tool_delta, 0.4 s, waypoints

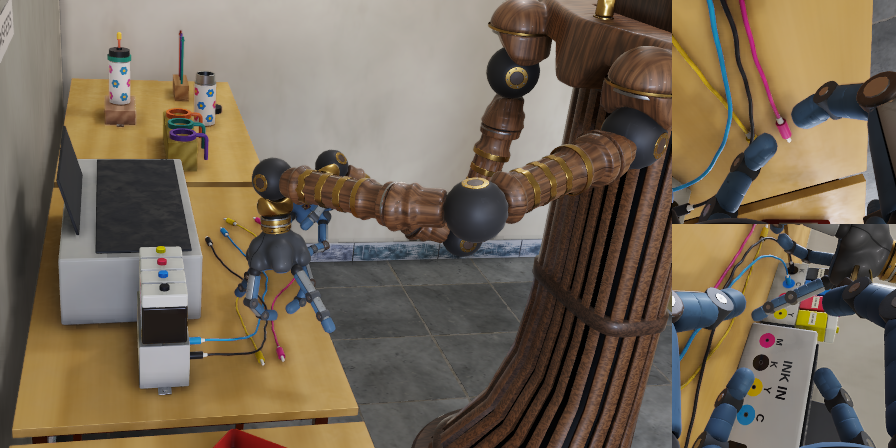R -32 826 1766, -31 25 -92, -72 -69 5, 93, tips 0 -56 178, 56 0 179, 0 56 179, -57 0 179. L -30 899 1533, 13 98 -14, 75 0 66, 25, tips 0 23 163, 143 0 160, 0 -23 163, -146 0 158. Base. Camera 959, 4 41 91, 100 -9 0

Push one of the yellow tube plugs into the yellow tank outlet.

R495497476503500500499i501500500m500500500r500500500 L512504532500500498501t500499500i504500496m500500500r500500500 B500500500
